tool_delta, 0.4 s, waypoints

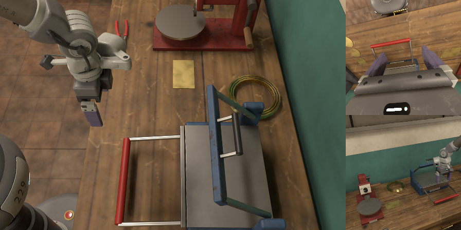R -180 632 445, 0 100 0, 1 0 100, 94. Camera 923, 0 84 55, 100 0 0

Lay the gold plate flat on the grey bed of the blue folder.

R500500598
